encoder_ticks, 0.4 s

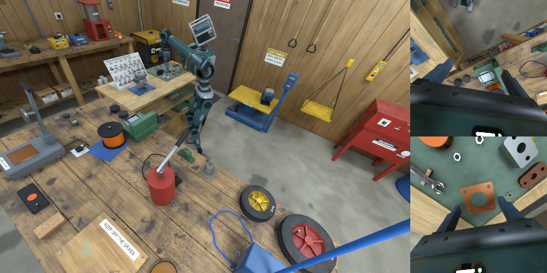R joints -40 45 68 77 -125 98 -61, 89 -712 922, 2 1 -100, 13 -99 0, 85. L joints 151 56 -118 87 -59 115 -150, 390 357 1351, 0 0 -100, 0 100 0, 110. Torso joints 487. Base. Camera 491 1623 1887, -26 -67 -69, -96 25 12
1590,2563,2827,2922,623,3159,1355,85,3765,2686,701,3042,1380,3357,344,110,487,0,0,2048

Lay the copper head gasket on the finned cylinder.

1590,2563,2826,2922,622,3159,1356,104,3765,2686,701,3042,1380,3357,344,110,487,0,0,2048
